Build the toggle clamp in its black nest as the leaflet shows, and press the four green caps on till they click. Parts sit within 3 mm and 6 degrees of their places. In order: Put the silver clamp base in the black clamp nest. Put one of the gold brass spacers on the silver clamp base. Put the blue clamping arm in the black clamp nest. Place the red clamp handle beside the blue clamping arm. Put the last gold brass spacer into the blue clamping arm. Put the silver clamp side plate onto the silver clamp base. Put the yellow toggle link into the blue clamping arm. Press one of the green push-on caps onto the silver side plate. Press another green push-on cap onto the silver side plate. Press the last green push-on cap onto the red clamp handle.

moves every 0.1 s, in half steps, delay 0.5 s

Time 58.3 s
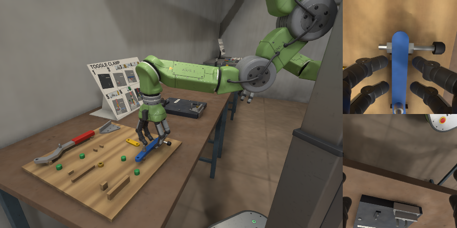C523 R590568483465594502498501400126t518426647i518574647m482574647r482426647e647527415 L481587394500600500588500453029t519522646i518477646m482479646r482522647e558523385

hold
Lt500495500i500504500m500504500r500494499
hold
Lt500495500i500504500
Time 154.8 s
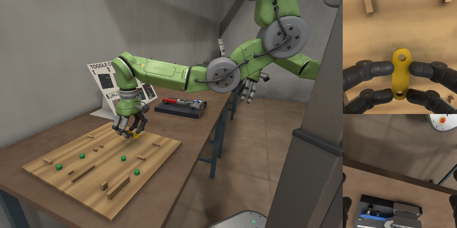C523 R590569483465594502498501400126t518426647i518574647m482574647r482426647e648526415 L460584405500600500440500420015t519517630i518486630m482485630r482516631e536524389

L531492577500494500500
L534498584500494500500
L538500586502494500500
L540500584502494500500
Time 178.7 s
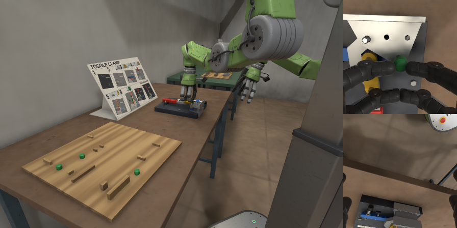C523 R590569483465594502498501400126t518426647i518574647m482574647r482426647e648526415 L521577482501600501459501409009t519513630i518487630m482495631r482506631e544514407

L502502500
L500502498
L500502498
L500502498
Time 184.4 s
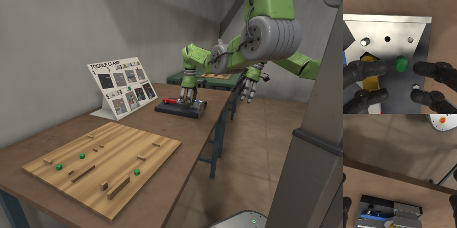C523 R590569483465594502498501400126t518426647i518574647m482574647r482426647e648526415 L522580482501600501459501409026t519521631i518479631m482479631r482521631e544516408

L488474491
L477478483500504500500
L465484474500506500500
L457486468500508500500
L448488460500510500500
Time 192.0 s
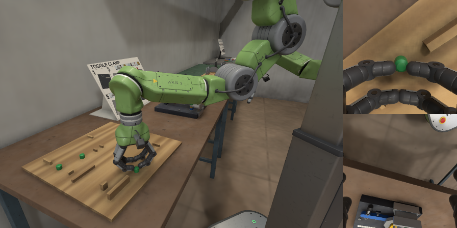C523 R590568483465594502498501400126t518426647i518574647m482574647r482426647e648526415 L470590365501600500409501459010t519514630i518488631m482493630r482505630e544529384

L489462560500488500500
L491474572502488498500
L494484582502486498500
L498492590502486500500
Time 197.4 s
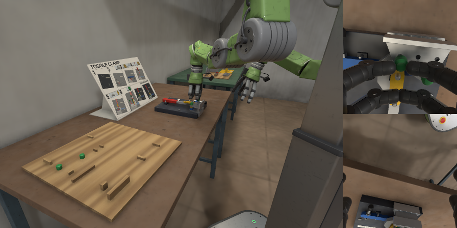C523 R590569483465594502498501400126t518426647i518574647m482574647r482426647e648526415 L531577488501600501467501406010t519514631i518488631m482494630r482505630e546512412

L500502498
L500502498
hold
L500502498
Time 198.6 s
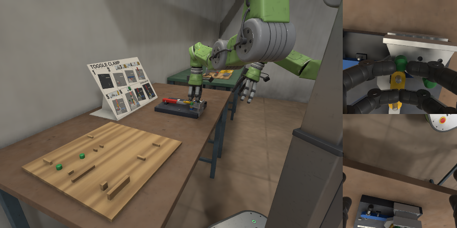C523 R590569483465594502498501400126t518426647i518574647m482574647r482426647e648526415 L531579489501600501467501406010t519513631i518488631m482494630r482505630e546513412

hold
hold
L502502498
hold
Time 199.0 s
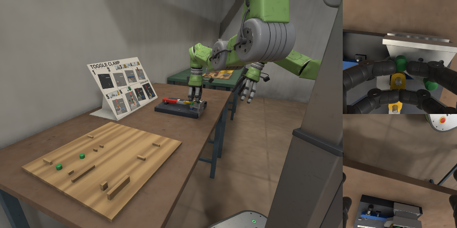C523 R590569483465594502498501400126t518426647i518574647m482574647r482426647e648526415 L531580489501600501467501406010t519514631i518488631m482494630r482505630e546513412

hold
L500502498t500492496i501513492m500510494r500490494
L500504498i501514491m500511493r500489492
L500506498t499491495i501514491
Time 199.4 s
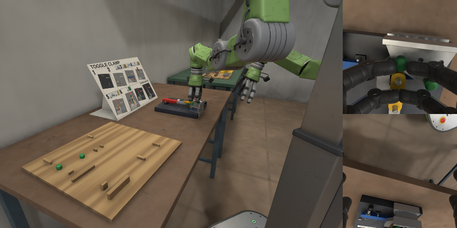C523 R590569483465594502498501400126t518426647i518574647m482574647r482426647e648526415 L531580489501600501467501406010t519514631i518488631m482494630r482505630e546513412

Li501514491r500488493
L500508498i501514492
L500508500
hold
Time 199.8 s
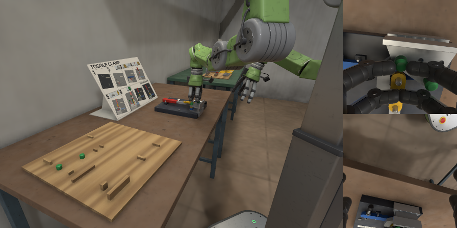C523 R590569483465594502498501400126t518426647i518574647m482574647r482426647e648526415 L531580489501600501467501406010t519514631i518488631m482494630r482505630e546513412

L500508500
hold
L498510500
hold
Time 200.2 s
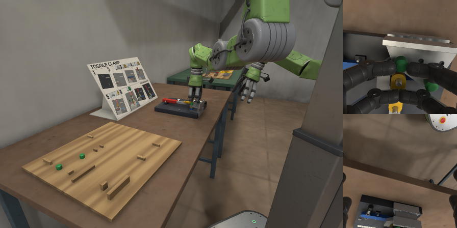C523 R590568483465594502498501400126t518426647i518574647m482574647r482426647e648526415 L531580488501600501467501406010t518514631i518488631m482494630r482505630e546513412

L498512500
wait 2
L498508498
L498504498
L498502498
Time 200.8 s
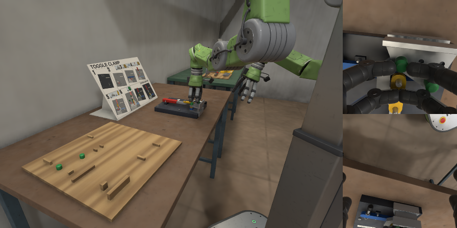C523 R591568483465594502498501400126t518426647i518574647m482574647r482426647e648526415 L531580489501600501467501406010t518514630i518488631m482494630r482505630e546513413

L500500496
L500498498
L500496498
hold
hold
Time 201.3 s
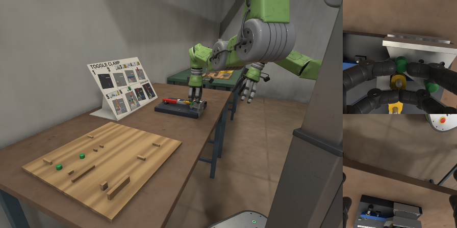C523 R590569483465594502498501400126t518426647i518574647m482574647r482426647e648526415 L531580489501600501467501406010t518514630i518488631m482494630r482505630e546513413

hold
Li500515490
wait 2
Lt500496498i500508496m500506497r500494497
Lt500499500i500501500m500501500r500499500
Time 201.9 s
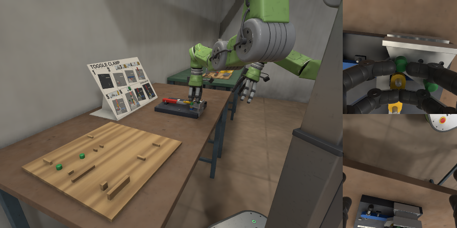C523 R590569483465594502498501400126t518426647i518574647m482574647r482426647e648526415 L531580488500600501467501406009t518513631i518488631m482494630r482505630e546513412

Lt500501500i500499500m500499500r500501500
Lt500502500i500498500m500498500r500502500
Lt500503499i500497499m500498499r500502499
Lt500506500i500493500m500491500r500510500
Lt501508500i500491499m500488500r500514500
Lt501504500i500494500
hold
Lm500497500
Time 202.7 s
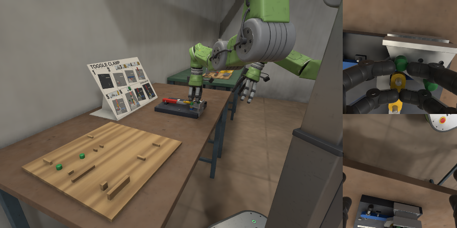C523 R590569483465594502498501400126t518426647i518574647m482574647r482426647e648526415 L531580488500600501467501406013t518515631i518486631m482492630r482507631e546513412

hold
hold
L500496498
L500492498
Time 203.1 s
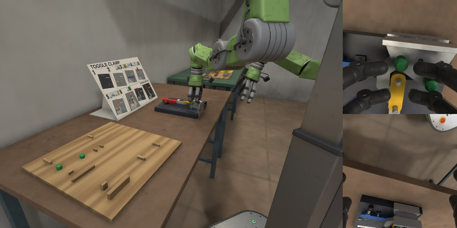C523 R590569483465594502498501400126t518426647i518574647m482574647r482426647e648526415 L531580488501600501467501406026t518522631i518479631m482481630r482519631e546513412

L498484498
L498476498
L490474492
L477478483
L465484476
L457488468
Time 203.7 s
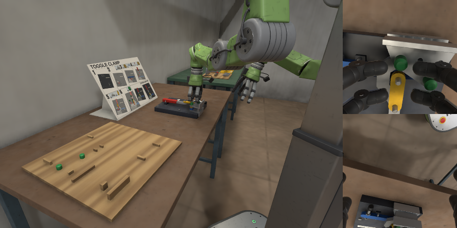C523 R590569483465594502498501400126t518426647i518574647m482574647r482426647e648526415 L531579488501600501467501406026t519521631i518479631m482479630r482521631e546513412

L450490464
L444494459
L436496455
L428500449
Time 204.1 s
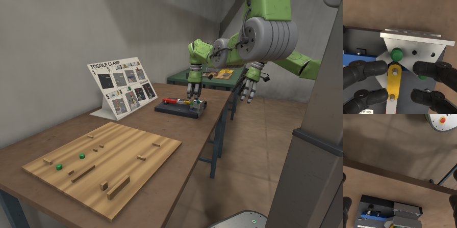C523 R590569483465594502498501400126t518426647i518574647m482574647r482426647e648526415 L529575487500600501467501406026t519521631i518479631m482479630r482521631e546511411

L424500447
L424500445
L427498443498502502500
L429500443
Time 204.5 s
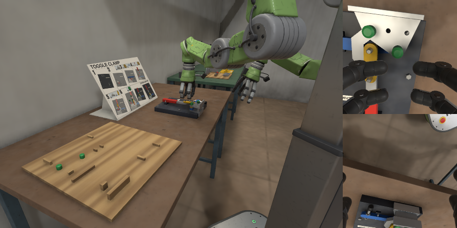C523 R590569483465594502498501400126t518426647i518574647m482574647r482426647e648526415 L518573480501600501467501406026t519521631i518479631m482479630r482521631e544511406

L431500443
L431500443500500502500
L431498441
L433496439
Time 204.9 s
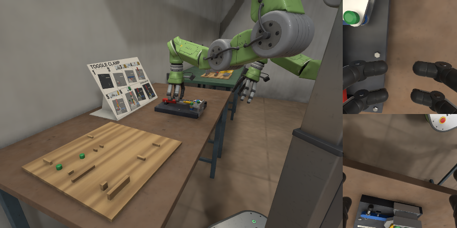C523 R590569483465594502498501400126t518426647i518574647m482574647r482426647e648526415 L502573469501600501467502406026t519521631i518479631m482479630r482521631e542512402

L433496437
L435498437
L435498437
L435498437
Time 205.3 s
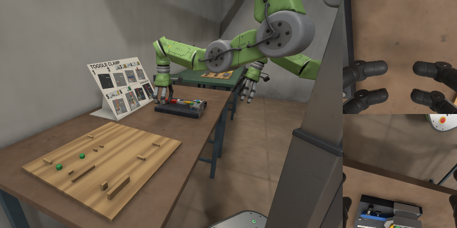C523 R590569483465594502498501400126t518426647i518574647m482574647r482426647e648526415 L487573458501600501466501406026t519521631i518479631m482479630r482521631e539513400

L435500433
L435500433500502502500
L437498433
L437496433
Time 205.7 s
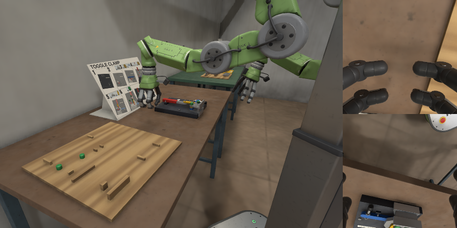C523 R590569483465594502498501400126t518426647i518574647m482574647r482426647e648526415 L473573445501600501466501406026t519521631i518479631m482479630r482521631e535513398

L437496431
L441496429
L443498429
L445498429
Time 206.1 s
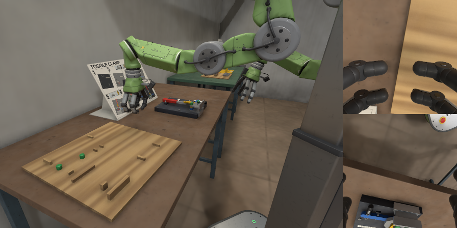C523 R590569483465594502498501400126t518426647i518574647m482574647r482426647e648526415 L459573431501600501465501406026t519521631i518479631m482479630r482521631e528513397

L445498429498502502500
L445496429
L445500429
L447508428
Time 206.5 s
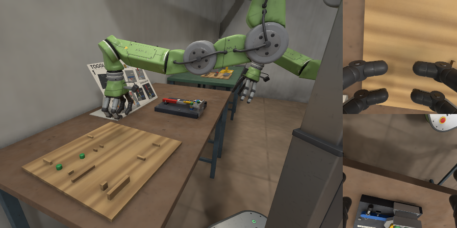C523 R590569483465594502498501400126t518426647i518574647m482574647r482426647e648526415 L445573417501600501465502406026t519521631i518479631m482479630r482521631e519513395

L453518430
L461526438
L468534451
L478544461
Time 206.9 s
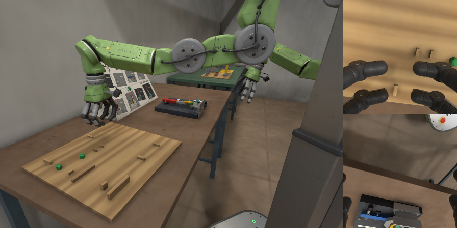C523 R590569483465594502498501400126t518426647i518574647m482574647r482426647e648526415 L433573402501600501464501407026t519521631i518479631m482479630r482521631e509511391

L487546475
L497544486500500502500
L500538496
L500532500
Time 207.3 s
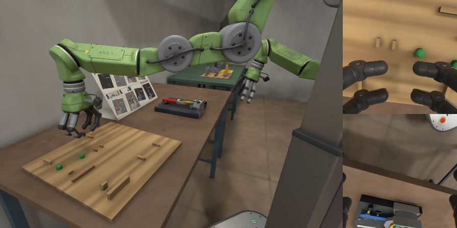C523 R590568483465594502498501400126t518426647i518574647m482574647r482426647e648526415 L422577388501600501464501407026t519521631i518479631m482479630r482521631e499509386

L502524500
L502516500
L502508500
hold
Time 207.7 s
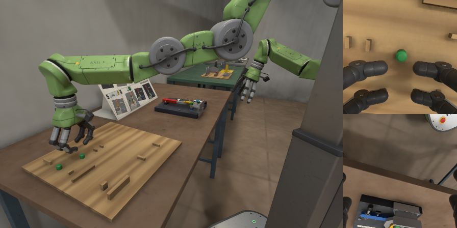C523 R590569483465594502498501400126t518426647i518574647m482574647r482426647e648526415 L419586382501600501464501407026t519521631i518479631m482479630r482521631e494511384

hold
hold
hold
hold
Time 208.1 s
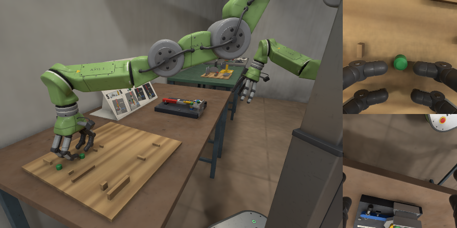C523 R590569483465594502498501400126t518426647i518574647m482574647r482426647e647526415 L418592382501600501464501407026t519521631i518479631m482479630r482521631e494512384

L504498500
hold
L504496500
L502496500
hold
Lt500496500i500503500m500503500r500497500
L502500498t500494500i500505500m500505500r500495500
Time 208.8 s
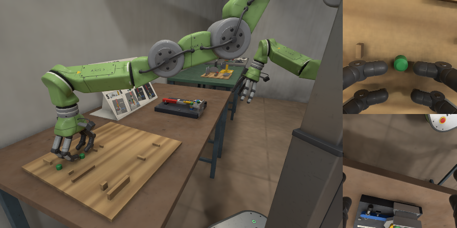C523 R590569483465594502498501400126t518426647i518574647m482574647r482426647e647526415 L418592382500600501464501407026t519521631i518479631m482479630r482521631e494512384

Li500505500r500495500
L502500496t500497500i500505500m500505500r500495500
Lt500498500i500505500m500505500r500495500
Lt500498500i500505500m500505500r500495500
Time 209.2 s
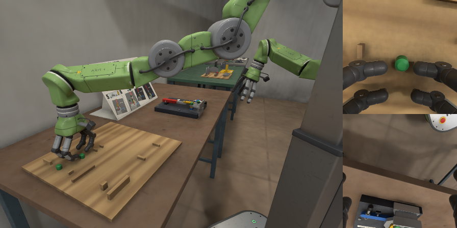C523 R590569483465594502498501400126t518426647i518574647m482574647r482426647e647526415 L418592382500600501464501407026t519521631i518479631m482479630r482521631e494513384

Lt500497500i500505500m500505500r500495500
Lt500501499i500500499m500505500r500495500
Li500500499m500505500r500495500
Lm500505500r500495500
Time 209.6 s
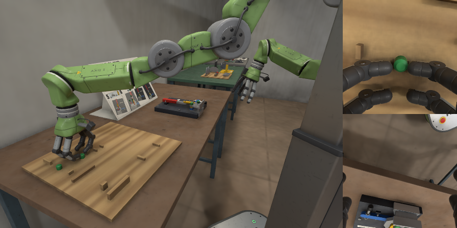C523 R590569483465594502498501400126t518426647i518574647m482574647r482426647e647526415 L418593382501600501464501407014t519515631i518485631m482485630r482515631e494513384

Lt500501500m500505500r500495500
Lt500497499i500504498m500502498r500498498
Lt500494498i500507497m500505496r500495496
Lt500499500i500500501m500503499r500497499
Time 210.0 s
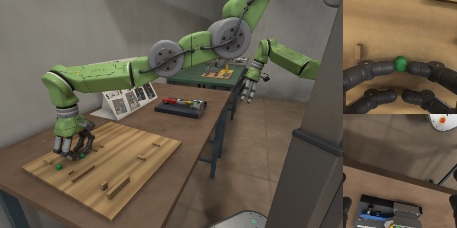C523 R590569483465594502498501400126t518426647i518574647m482574647r482426647e647526415 L418592382500600501464501407012t519515631i518487631m482490631r482509631e494512384

Lt500498500i500502499m500504499r500496499
Lt500496498i500506497m500506497r500493497
Li500505497r500494496
Li500506497m500507496r500493496
Lt500495498i500507496r500493496
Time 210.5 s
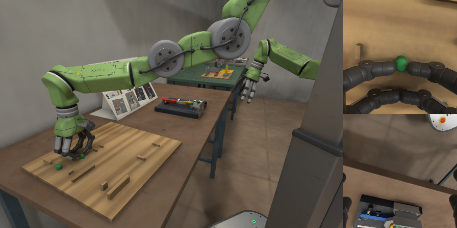C523 R590569483465594502498501400126t518426647i518574647m482574647r482426647e647526415 L418592382500600501464501407010t519514630i518488630m482494630r482506631e494513384

hold
L502498500
L502496500
L502492500
L502490498
L502490498
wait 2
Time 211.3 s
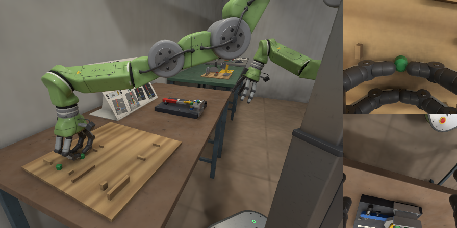C523 R590569483465594502498501400126t518426647i518574647m482574647r482426647e648526415 L418592382501600501464501407010t519514630i518487630m482494630r482506630e494512384

L502496498
hold
hold
L502494500
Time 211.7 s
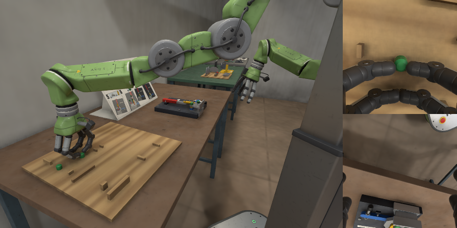C523 R590569483465594502498501400126t518426647i518574647m482574647r482426647e648526415 L418591382501600501464501407010t519514631i518488630m482494630r482506630e494512384

L502488500
L502482500
L504476500
L506470500
L510464504500502500500
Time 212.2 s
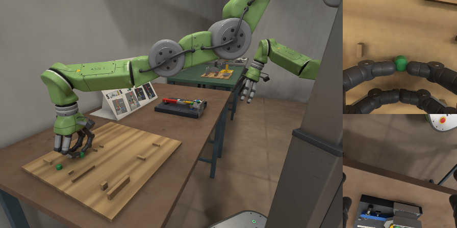C523 R590569483465594502498501400126t518426647i518574647m482574647r482426647e647526415 L418591381501600501464501407010t519514631i518488630m482494630r482506630e494512384

L513458513500504500500
L519458521
L525458531500506498500
L530462539500508498500
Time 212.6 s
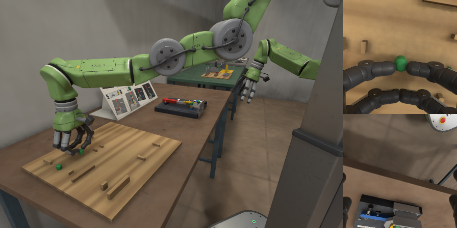C523 R590569483465594502498501400126t518426647i518574647m482574647r482426647e647526415 L418587382500600501464501407010t519514631i518488630m482494630r482506630e495511384

L538470548500510500500
L546478556500510500500
L551484564500512498500
L557490571502514498500
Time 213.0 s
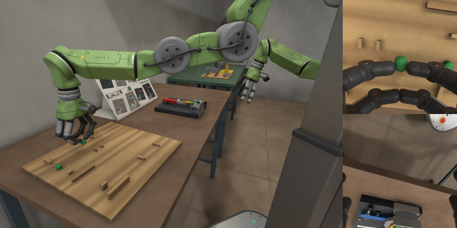C523 R590569483465594502498501400126t518426647i518574647m482574647r482426647e648526415 L421579385500600501462500407010t519514631i518488630m482494630r482506630e498510385

L559496573502514498500
L559498573500514498500
L559498573500514498500
L559500573502514498500
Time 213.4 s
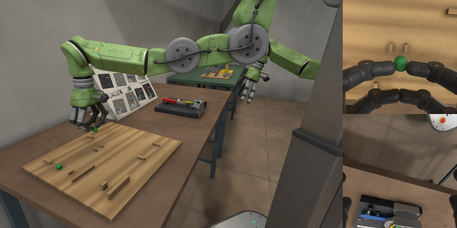C523 R590569483465594502498501400126t518426647i518574647m482574647r482426647e648526415 L429573396499600500455500410010t519514631i518488630m482494630r482506630e506511389

L563500569502514498500i500507497
L565502567500514498500
L565500565500514500500
L563498565502514500500
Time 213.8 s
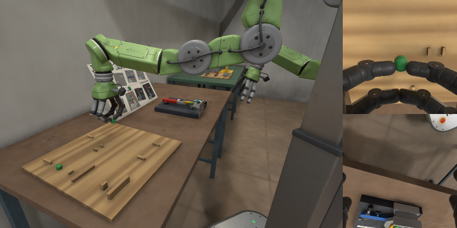C523 R590569483465594502498501400126t518426647i518574647m482574647r482426647e648526415 L441572411500600500447500415010t519514631i518488630m482494630r482506630e515512393

L565498565502514498500
L565500565500514498500
L565500565500514498500
L563500565502514498500
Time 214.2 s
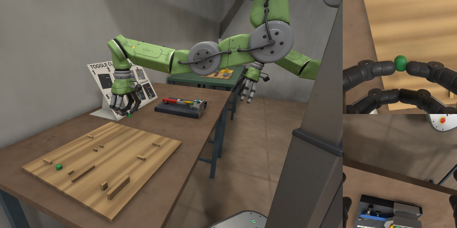C523 R590569483465594502498501400126t518426647i518574647m482574647r482426647e648526415 L454572426500600500438500421010t519513631i518487631m482494630r482506630e524513396

L563498563502514498500
L565498561502514500500
L567498559500514500500
L567498561500514498500
